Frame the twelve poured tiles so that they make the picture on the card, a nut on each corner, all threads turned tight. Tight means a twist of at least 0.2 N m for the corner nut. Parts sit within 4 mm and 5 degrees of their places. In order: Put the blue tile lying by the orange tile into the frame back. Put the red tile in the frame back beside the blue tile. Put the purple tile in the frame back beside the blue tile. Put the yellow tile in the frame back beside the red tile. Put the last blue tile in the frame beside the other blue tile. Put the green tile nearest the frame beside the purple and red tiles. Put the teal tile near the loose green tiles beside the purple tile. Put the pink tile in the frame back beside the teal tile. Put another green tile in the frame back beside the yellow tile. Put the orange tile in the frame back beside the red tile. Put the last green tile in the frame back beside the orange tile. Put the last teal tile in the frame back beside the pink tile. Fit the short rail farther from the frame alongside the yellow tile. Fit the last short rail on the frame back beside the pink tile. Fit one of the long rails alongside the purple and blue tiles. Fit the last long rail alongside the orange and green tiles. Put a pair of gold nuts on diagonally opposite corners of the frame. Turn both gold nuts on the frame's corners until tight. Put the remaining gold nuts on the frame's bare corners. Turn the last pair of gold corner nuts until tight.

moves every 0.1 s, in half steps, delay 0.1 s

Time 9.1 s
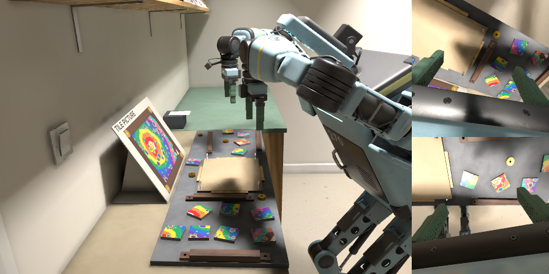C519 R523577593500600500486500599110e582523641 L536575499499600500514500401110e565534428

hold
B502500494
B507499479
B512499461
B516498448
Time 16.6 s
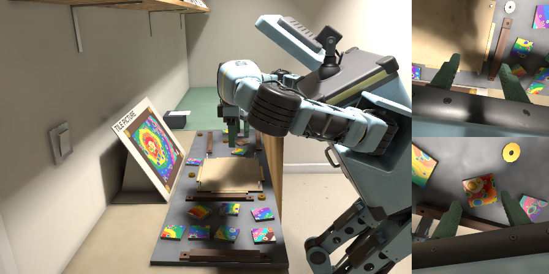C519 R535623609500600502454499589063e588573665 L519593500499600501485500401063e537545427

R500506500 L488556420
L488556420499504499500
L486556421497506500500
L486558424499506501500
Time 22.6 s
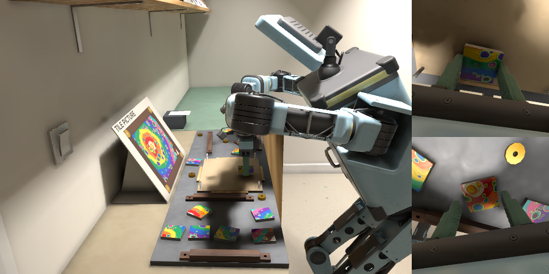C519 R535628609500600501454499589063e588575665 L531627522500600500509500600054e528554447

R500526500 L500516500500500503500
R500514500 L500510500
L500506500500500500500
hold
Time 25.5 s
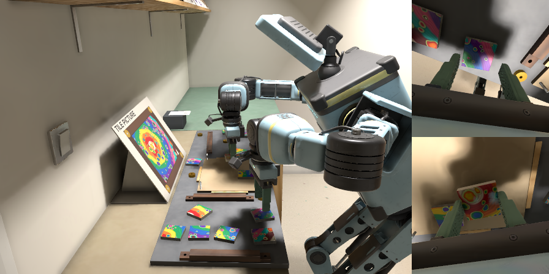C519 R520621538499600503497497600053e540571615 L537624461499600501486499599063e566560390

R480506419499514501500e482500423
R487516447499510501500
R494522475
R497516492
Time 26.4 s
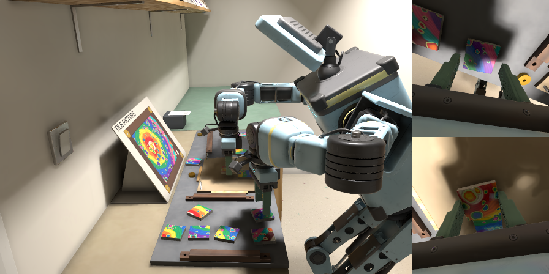C519 R517625523498600502506498600053e535573598 L536625461500600501486499599063e566562390

R503522503 L500534500
R503514500 L500526500
R503510500 L500514500
hold
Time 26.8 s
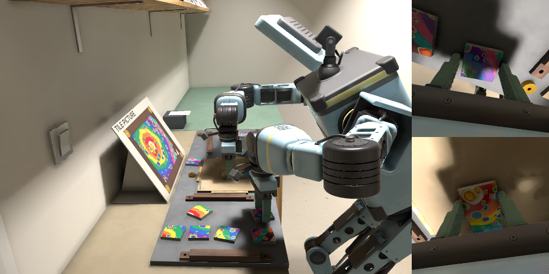C519 R517629523500600502506498600053e535575598 L537632461500600501486499599063e565564390

R500502500
R500502500500500500510 L500500500500500500460
R500502500500500500504 L500500500500500500460
L500500500500500500460
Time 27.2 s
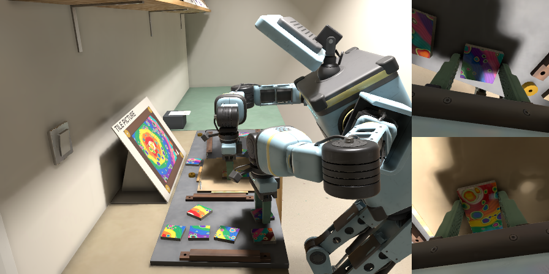C519 R517629523500600502506498600063e535575598 L537632461500600501486499599057e565564390

L500500500500500500490
L500500500500500500490
L500500500500500500490
R500496500500500500505 L500498500
R501480501 L500480500
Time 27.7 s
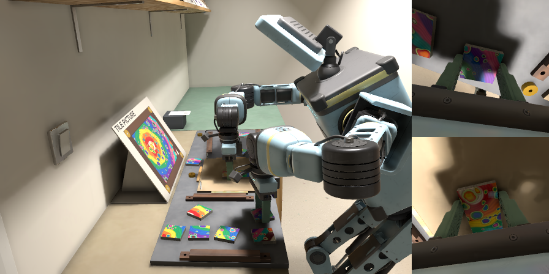C519 R517629523500600502506498600063e535575598 L537632461500600501486499599054e565564390

R502462507 L500460506500502500500e501480501
R501458534 L499446524500516500500e484466518
R501464566499498499500 L497444547500532500500
R502480592e521488586 L495464578500550500500
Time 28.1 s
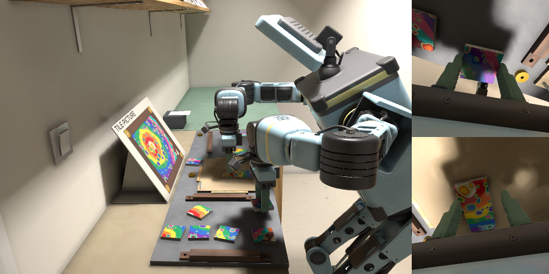C519 R518622528500600502506498600062e536572601 L536623464500600501494499600054e564560391

R503492605500498500500e530490594 L493486601500566500500
R505500609500496500500e537500595 L495498611500574500500
R504502610e543504592 L495500611500574500500
R504500610500498500500e550504590 L495500611500574500500
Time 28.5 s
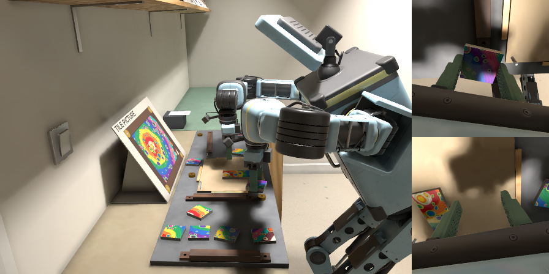C519 R518620551500600501503499600062e542571621 L535620485500600500542500591054e548552407

R505500609501498501500e554502583 L494500609501574501500
R505500609501496501500e561502582 L495500611503574500500
R505500609e563500573 L496500609501574499500
R504500610500498500500e567500569 L495500608500574500500
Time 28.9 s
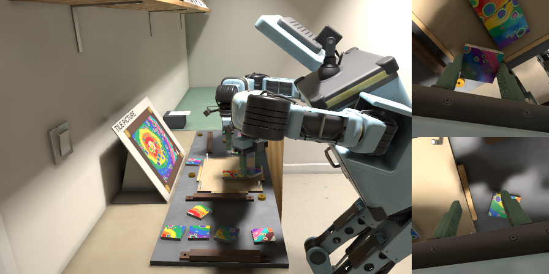C519 R519620574500600501501499600062e554572640 L534620509500600500584500554054e533550431

R504500610500498500500e570500563 L493500606501574501500
R505500609501498499500 L496504598501568501500
R505498609501496501500 L496508584501558501500
R505502609 L497522552500536500500
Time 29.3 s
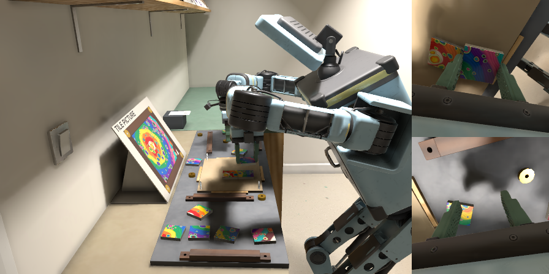C519 R519620598500600501499499600062e569572654 L533621532500600500600500504054e527552453

R505500609500498500500 L498528523501516499500
R505500609501498499500 L497520506
R505500609
R505500609501498501500e556494522
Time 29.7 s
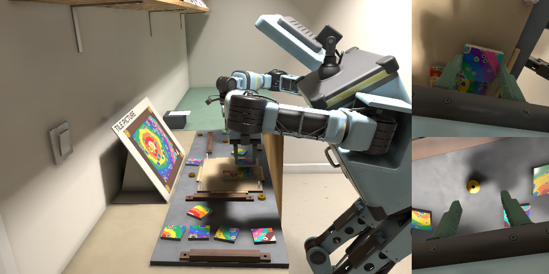C519 R520620625500600501497499600062e586573664 L532625537500600501600500492054e526556461

R505500609501496501500
R505502600
R504508583
R503516555
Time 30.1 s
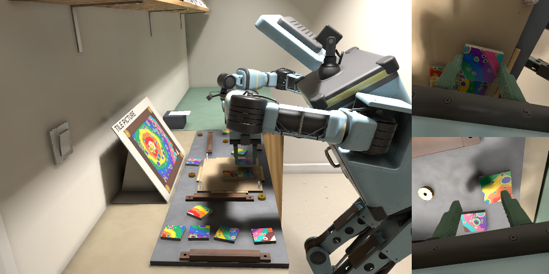C519 R521621644500600501495499600062e594572667 L532625537500600500600500492054e526556461

R501524528500498500500
R500518508
hold
hold
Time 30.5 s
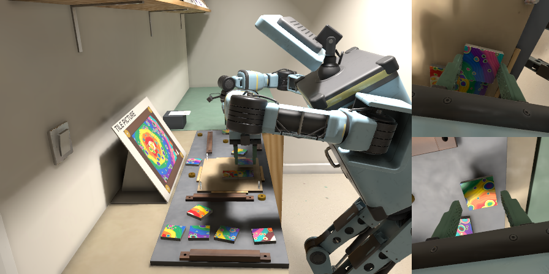C519 R521624650500600500494500600062e596573668 L532625537500600500600500492054e526556461

R500500500
R500504500 L500502500
R500518500 L500512500501500501500
R499532499 L501522499
R500534500 L500522497
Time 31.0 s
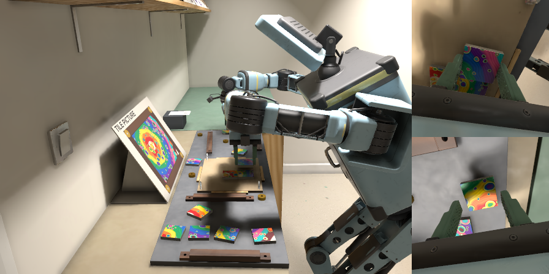C519 R521627650500600500494500600062e596574668 L532627537500600501600500492054e526558460

R500526500 L498516496
R501514499 L500510497
L500506500
R500500500
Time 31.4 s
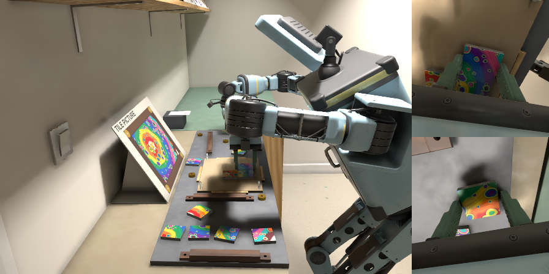C519 R521632649500600500494500600062e596575668 L532630536500600501600500492054e525559460

R500500500500500500460 L500502500500500500510
R500500500500500500460 L500500500500500500504
R500500500500500500460
R500500500500500500490
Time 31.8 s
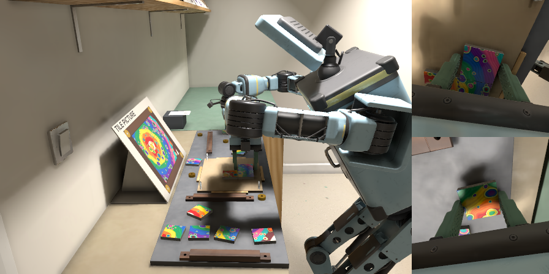C519 R521632649500600501494500600054e596575668 L532630536500600501600500492058e525559460

R500500500500500500490 L500500500
R500500500500500500490
R500498500 L500498500500500500505
R500482500 L500480500
R498464496 L497462494500504500500
R499450477500494500500 L486458468500516500500
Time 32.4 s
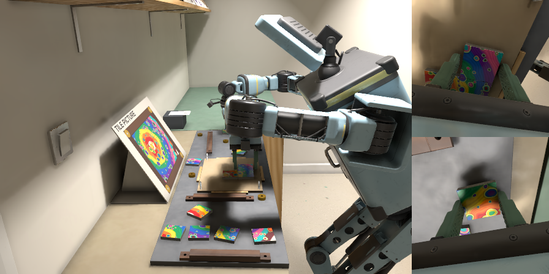C519 R520629649500600501494499600053e596575668 L532627536500600501600501491063e526557459

R497448453500486500500e484484496 L474464440500528500500
R495464427500478500500e476484494 L463480416500538500500
R494486404500472500500 L459494404500544500500
R494498395500470500500 L457500399499546501500e522506403
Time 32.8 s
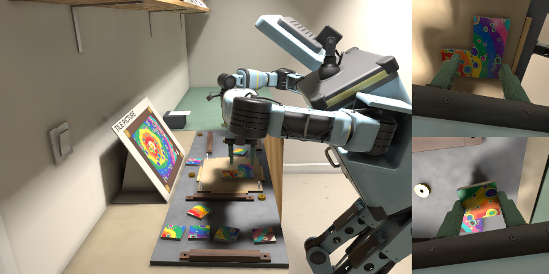C519 R520621637500600501482499598053e591572666 L526621522499600501595501469063e528557442

R494500395500470500500 L456500401499546501500e528502409
R495502394500470500500 L456502401499548499500
R495502394499470499500 L457500399499548499500
R494500395499468499500 L456502398499548501500
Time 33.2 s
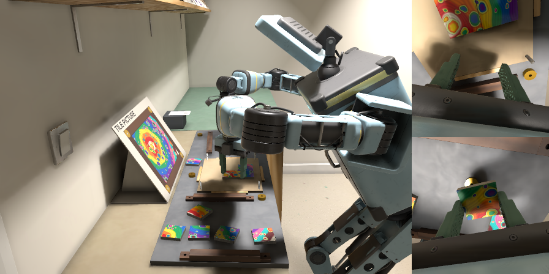C519 R520621614499600502460498592053e579572661 L517621500500600501578501438063e535559422

R494498395500468500500 L456500401499548501500
R495500394500470500500 L457500402499546499500e541506439
R495500394500470500500 L457500399499546499500
R497500395499468501500 L457500399499548501500
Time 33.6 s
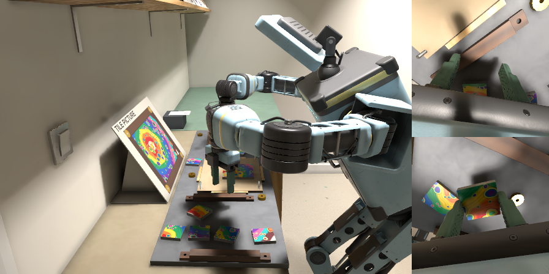C519 R519620592499600502440498580053e564572651 L507621478500600501552501414063e544561408

R495502397497468500500e437496441 L457502399499548501500
R494500395499470499500 L456500401499548501500
R494498395500470500500 L457500402500546500500
R495498394500470500500 L460502411500542500500e522502477
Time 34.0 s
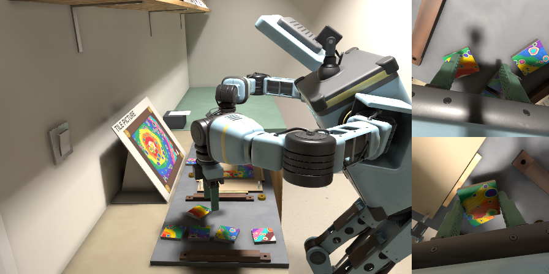C519 R518621572499600502424499566053e554572640 L499621459499600501523501403063e551564401

R497500395500470500500 L468506423497538500500
R495500397499468501500 L479516450499526501500
R495500397499468501500e459496409 L489524476500512500500
R494500395500470500500e464492406 L496518493
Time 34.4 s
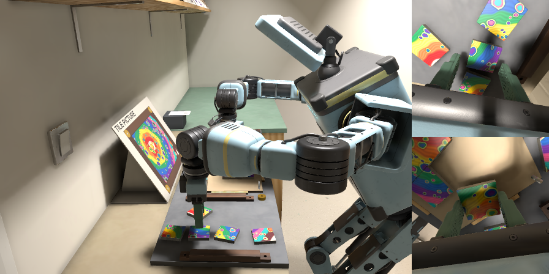C519 R517620549499600502411498546053e542572622 L492623443499600501496501400063e555565397

R494500395500470500500e470496403 L499506499499502501500
R495500397499470501500e477498405
R497500398499470501500
R497502407499472501500
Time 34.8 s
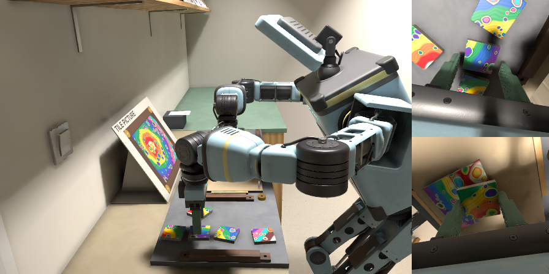C519 R517621526499600502403498524053e536571601 L491625442499600500494500400063e555566397

R497506421499476501500
R497516451499486501500
R498524476500494500500 L500500500
R498516493
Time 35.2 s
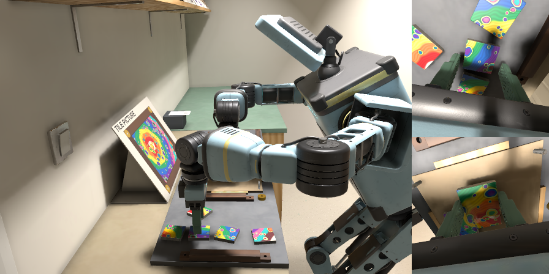C519 R516623509498600502400498507053e535573583 L491625442499600500494500400063e555566397

R501506499500498500500
R500500500
hold
R500500500 L500502500
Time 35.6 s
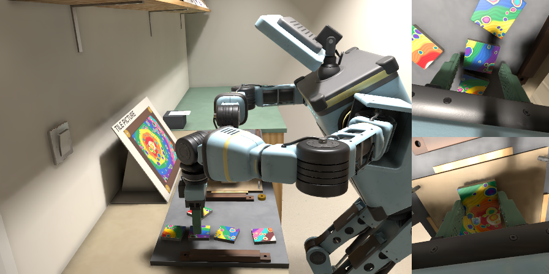C519 R516624508498600502400498506053e535573583 L491625442499600500494500400063e555566397

R500508503 L500518500
R502514504 L500532500
R502516504 L500534500
R502514504 L500526500
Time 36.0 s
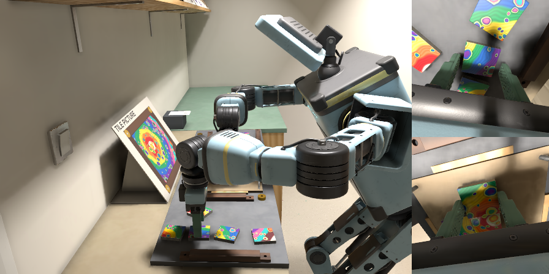C519 R516626509498600502400498506053e535575584 L491630442499600500494500400063e555568397

R500510503 L500514500
R500506503
R499504501
R500502500500502500510 L501500501500500500460
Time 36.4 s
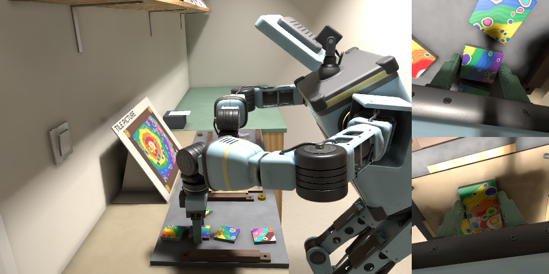C519 R516628510498600502400498506053e535576584 L491632442499600500494500400063e555569397

R500500500500502500504 L500502500500500500460
L500502500500500500460
L500502500500500500490
L500502500500500500490
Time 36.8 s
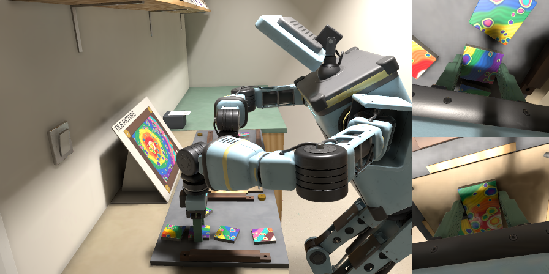C519 R516628510498600502400498507057e535576584 L491632442499600500494500400054e555569397

L500502500500500500490
R500498500500500500505 L500498500
R500484500 L500484500
R502466507e499476504 L500464503500498500500
R507460531499504501500e500472533 L510448515500488500500
R512466558499508501500e502480559 L522444535500476500500
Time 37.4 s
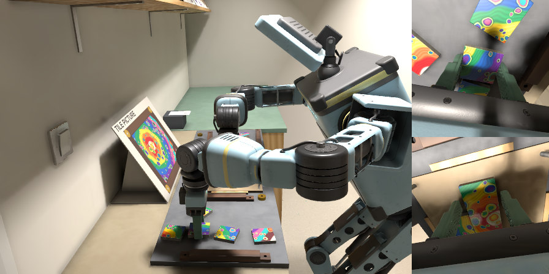C519 R517624511498600502400498507062e535572588 L492627442499600500496500400054e555566397

R517480582500512500500e507492580 L537462560500462500500
R520494596501514499500e513498594 L549486579500448500500
R522500600500514497500e520502601 L557498586501442499500
R522500600500514497500 L558498587501442499500
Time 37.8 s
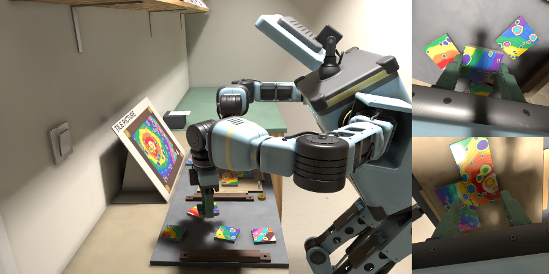C519 R520620529498600502401498516062e537571607 L501621456499600500527500404054e553564399

R522500600500516500500 L555498587501442499500e473484529
R522502600500516500500 L555500587501440499500e470482535
R519500600501514499500 L558500587500440500500e466486539
R522502600501514499500 L559502586500440500500e463490545
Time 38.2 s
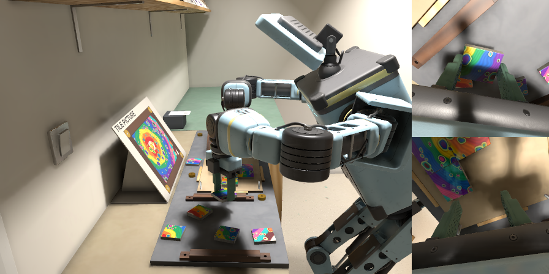C519 R524620548498600501404498526062e543571623 L511620473499600500562501421054e548561404

R520498598500514500500 L555498587503440500500e462480555
R521500597501514499500 L555500587501442499500e459484561
R518504589501512499500 L555500585501442499500e461482568
R515510575501510499500 L554500580500446500500e463486572
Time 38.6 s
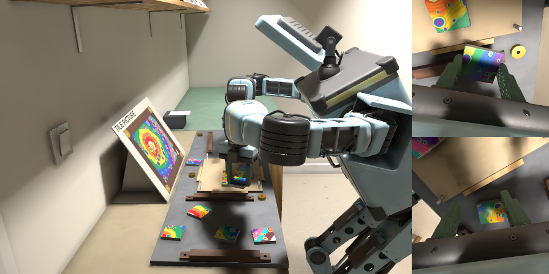C519 R529620572499600501407498537062e559572646 L526621494500600500592500460054e537557420

R510520545501508499500 L545500566500454500500e471488563
R506526520 L534502551501464499500
R500516506 L518510528503480500500
R499506501 L506520508
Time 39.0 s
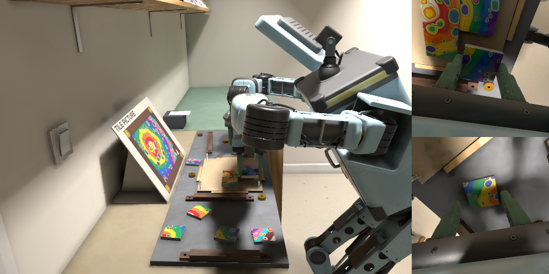C519 R531624581500600501409499542062e563574650 L534621507500600500599500488054e532555430

L500522500500498500500
L499516499
hold
hold
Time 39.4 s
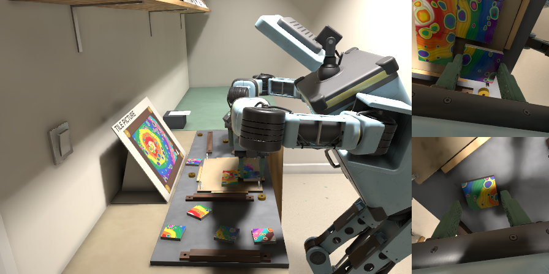C519 R530625581500600502409499542062e564574650 L535625508500600500600500492054e531557431

hold
R500516500 L499512501
R499534501 L499522501501502501500
R499536501 L500522503
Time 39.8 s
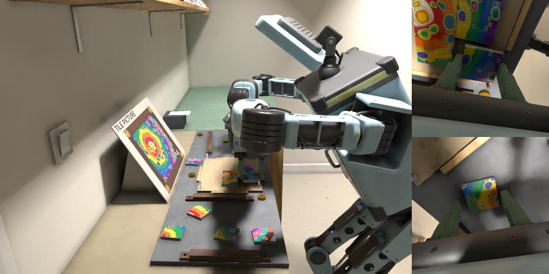C519 R530628581500600502409499541062e564576650 L534627508499600501600501491054e531559431

R500526500 L502516504
R500514500 L500510503
R500504500 L500506500
L500504500
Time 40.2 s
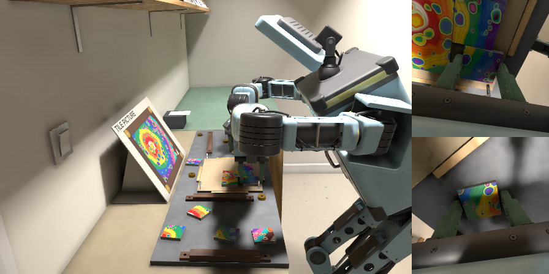C519 R530632581500600502409499542062e564578650 L534630508499600501600501491054e531560432

R500500500500500500460 L500502500500500500510
R500500500500500500460 L500500500500500500504
R500500500500500500460
R500500500500500500490
